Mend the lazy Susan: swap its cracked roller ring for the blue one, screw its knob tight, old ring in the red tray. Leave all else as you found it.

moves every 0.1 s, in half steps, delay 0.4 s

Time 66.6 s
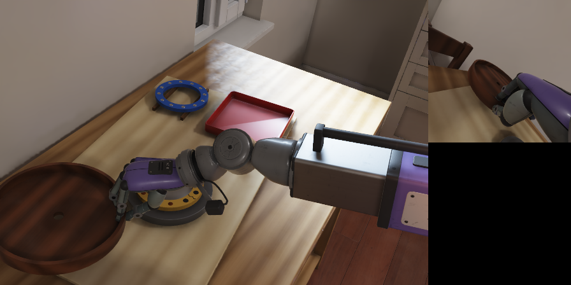C539 R476661390461592498408461498000t515540621i523555621m506553622r492529564l483531556e543622386

R502522499
R503516500500500500500t507538475i496480490m498480487r500500499
R501508502t502515494i499493498m499493497
Rt500499500i500501500m500501500r499500500l500500499
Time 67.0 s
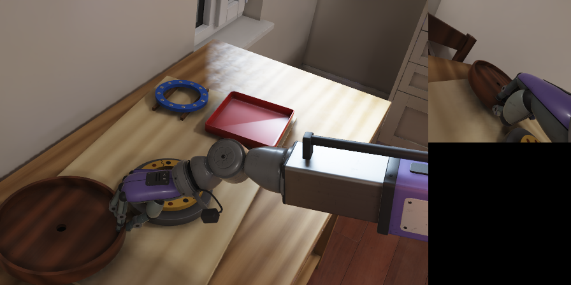C539 R476669391464593497407464498000t515540621i523555621m506553622r492529564l483531556e542628387

R502498499r499500500l500500499
R502500499m500500499r500500499l500500501
Rt500500499i499500500m500500499r501500500l500500501
Rt500498499i500502500m500502499
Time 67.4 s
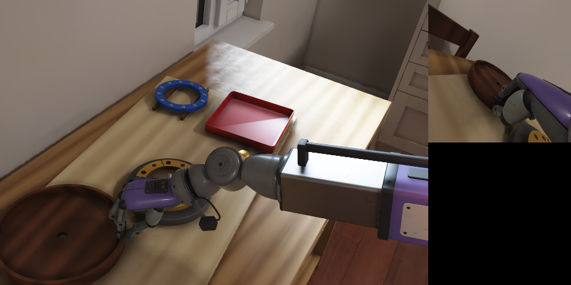C539 R476673391465593497407465498001t515539621i523556621m506554623r492529564l483531556e542630387

Rt501493500i500507501m500507500r500500503l500500502
Rt501490500i500511501m500511500l500500508
Rt501493501i500509501m500508501r499501509l500500510
Rt500497501i500503500l500501510
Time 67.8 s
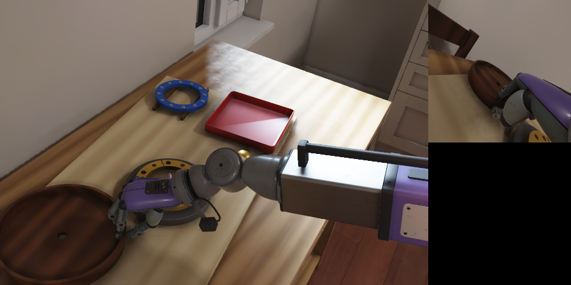C539 R476673391464593497407464498005t514537621i523558622m506557622r493529564l483531556e542630387

R504500502i501499500r499501504
Rt500498501r499501503l500501504
R501500502t499497501m500499500r500501503
Rr500501503l500501502
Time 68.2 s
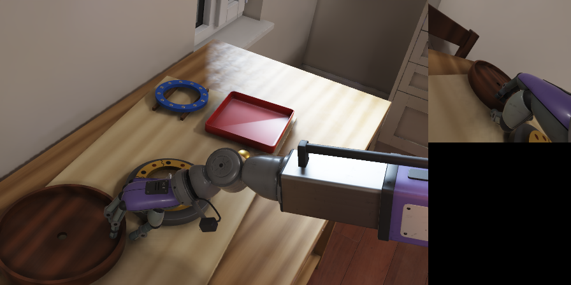C539 R476673391464593497407464498021t515530621i523568623m506566623r492530573l482531565e542630387

Rt499496502l500501502
R501488502
R501464502t498496502
R508440507t499494500i500503500m500504500l500500501
R519422518500500497500t500496499i500505500m500505500
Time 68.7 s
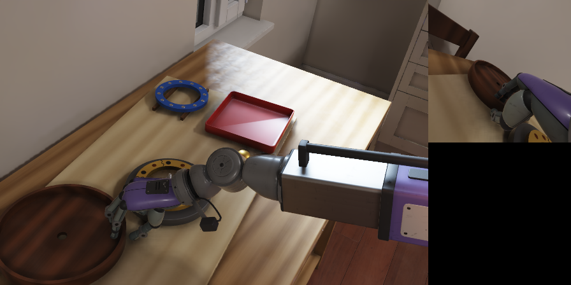C539 R476673391464593497407464498019t516531621i524566623m506565623r492531578l482532569e542630387

R541432539501500492500
R565458563502500486500
R583482583502500483500
R592494591502500480500
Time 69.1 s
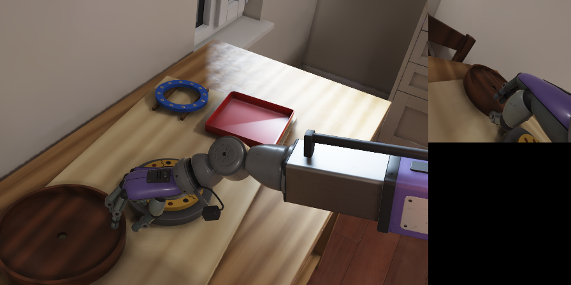C539 R478663393465593497407465498028t514525623i524568623m506568623r492531578l482532570e544621388

R590500589502500480500
R584500581504500482500
R570500570503500485500
R554500552501500489500
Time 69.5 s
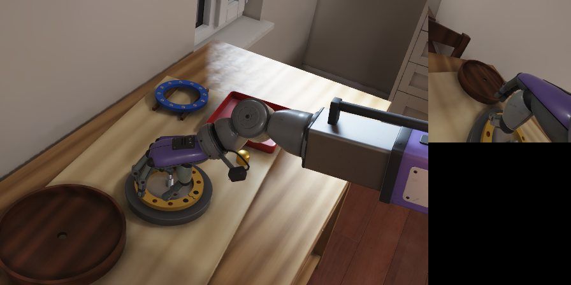C539 R493657407475597498403475498031t515524622i524571623m506570623r492531578l482532570e553613399

R532500531
R513498513502500496500
hold
R500500500
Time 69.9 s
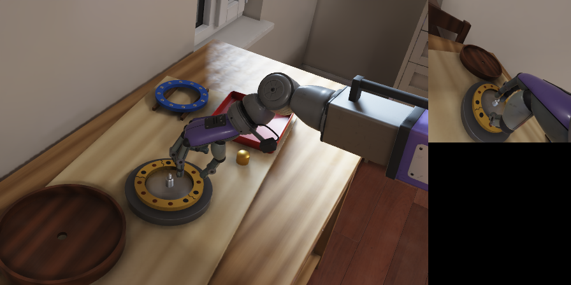C539 R507658421484599499401484498031t515524622i524571623m506570623r492531578l482532570e562610410

hold
hold
hold
R502514499
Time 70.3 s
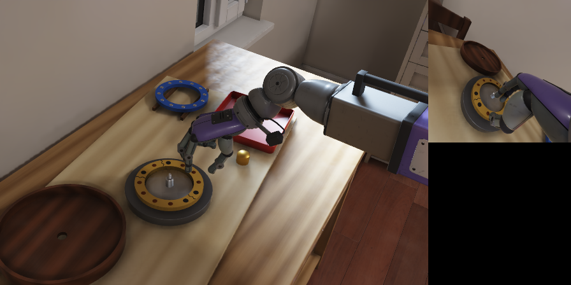C539 R509658423486599500401486498031t515524622i524571623m506570623r492531578l482532570e563610412

R502532499
R502544499
R502542499t500502500i500498500m500498500
R502534499t500506500i500495500m500495500
R503524500m500495500
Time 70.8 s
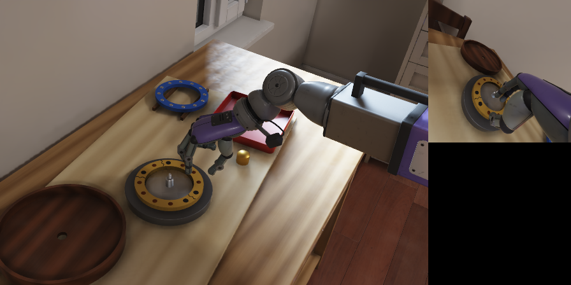C539 R509661423486599500401486498031t515524622i524571623m506570623r492531578l482532570e563612411

R501512502t500505500i500495500m500495500
Rt500504500i500495500m500494500
Rt500504500i500495500m500494500
Rt500504500i500495499m500494500
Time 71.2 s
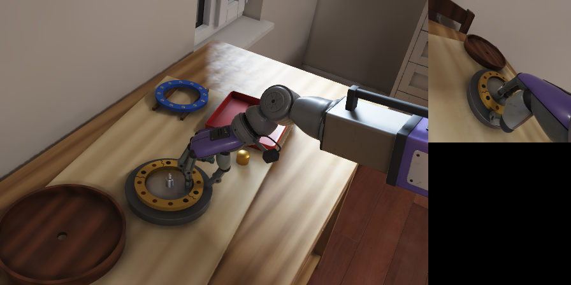C539 R509668423486599500401486498023t515529622i524567623m506566623r492531578l482532570e563618411

Rt500504499i499498500m500497499
Rt501513496i499495499m499493497r500499497l501499498
Rt502521492i498491498m499489495r500499496l502499496
Rt503522490i498489497m499488494r500499496
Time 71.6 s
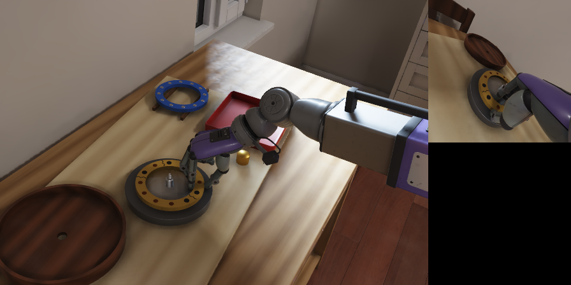C539 R509668423486599500401486498016t515531622i524563623m506562624r492531578l482532570e563619412

Rt503523491i498488497m499486494r500499496l502500496
Rr500499496l501500496
Rt502522491r500499496
R503490500r500499496l501499496
R503470500r500499496l501500496
R507446505500502500500
R511428514498506501500r500499496l500500497
R525436531498520501500r500500496
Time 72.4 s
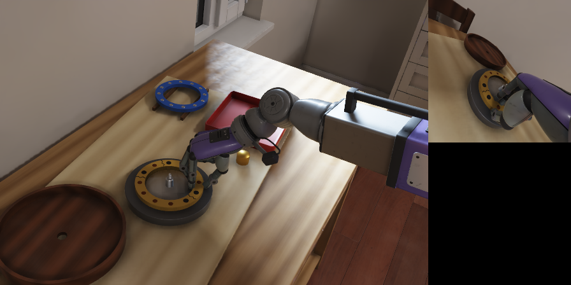C539 R509668423486599500401486498014t515532622i523561623m506561623r492529571l483531563e563618412

R539458556500540500500
R552480573500556500500
R559492581500564500500r500500497
R562496586501564502500
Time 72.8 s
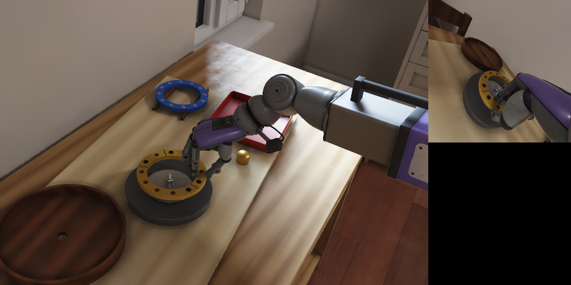C539 R510658425486599500401486501014t515532622i523561623m506561623r492528568l483531558e565609412

R562498589503564500500
R562500589502564499500
R561500587502566499500
R562498589502566499500
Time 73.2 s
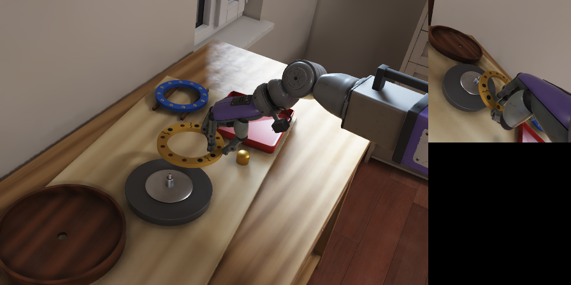C539 R521654439487599504408486538014t515532622i523561623m506561623r492528565l483531557e574607413

R562498589503564500500
R558502584503560498500
R552512573503556498500
R538522554502542499500
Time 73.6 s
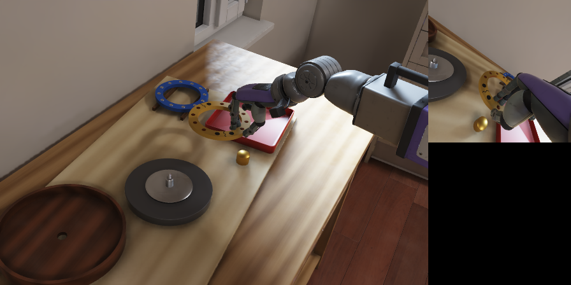C539 R533654457490599509433487573014t515532622i523561623m506561623r492528565l483531557e577607417

R521532530502522499500
R507528509
hold
hold
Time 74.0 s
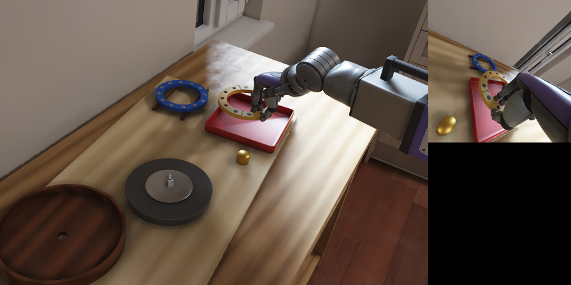C539 R544656473495599512467487593014t515532622i523561623m506561623r492528565l483531557e576608424

R500498500
hold
hold
hold
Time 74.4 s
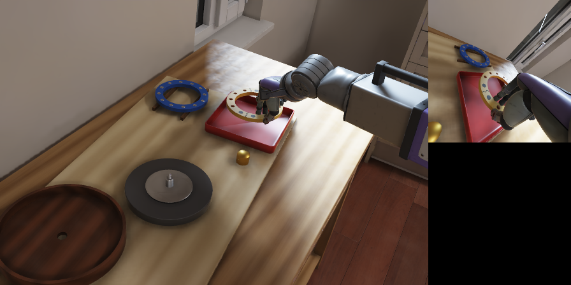C539 R546660475496599513472487595014t515532622i523561623m506561623r492528565l483531557e576612425

R497516500
R494536499
R494548499
R499546498
R502536499
R502526499t501518494i499492498m500490496
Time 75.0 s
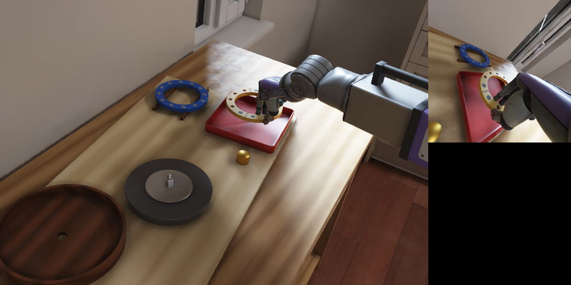C539 R546662475496599513472487595014t515532622i523561623m506561623r492528565l483531557e575615425

R500512500t500506499i500497500m500497499r500500499
Rt500499500i500501500m500501500r500500501
R502500499r499500500
Rt500500499i500501500r500500499
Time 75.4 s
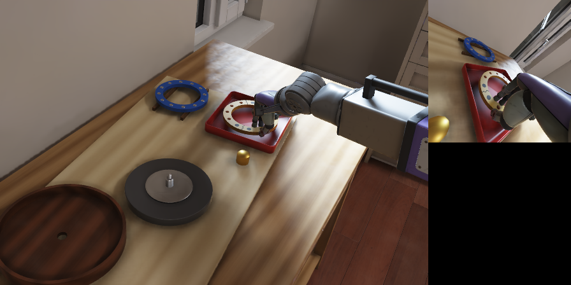C539 R545671475496599513472487595014t515532622i523561623m506561623r492528565l483531557e575621425

Rt500499499i500501500m500501499r500500499
Rt500497500i500503500m500503500
Rt500494500i500507500m500507499r500500503l500500502
Rt501494501i500506500r499501506l500500505
Rt501494501m500503500l500499507
R502498499i500501500r499502509l500501509
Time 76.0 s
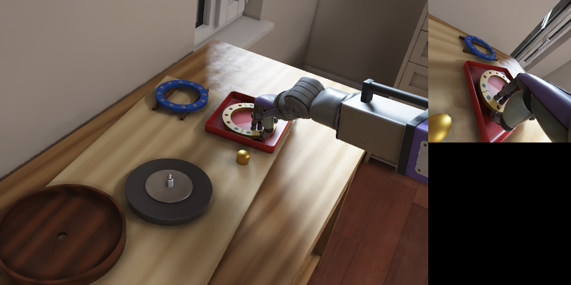C539 R545672475496599513472486595019t514530622i523563623m506564623r492528565l483531557e575622425

R500480497t501496500l500501506
R497456500t500495500i500501500m500501500r500502504l500501504
R479440509t500499500r500501502l500501502
R453440521t500501500l500501504
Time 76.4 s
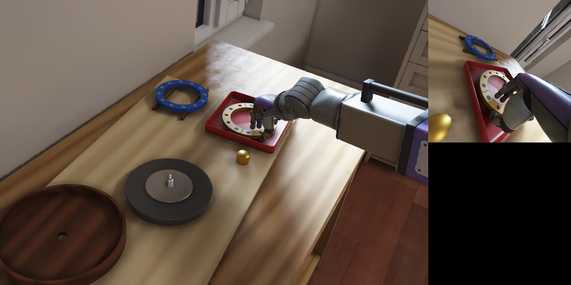C539 R545672475496599513472486595028t515526622i523570623m506570623r492529571l483530562e575622425

R422460536t500503500l500501502
R399482546l500501502
R387496553
R385498552
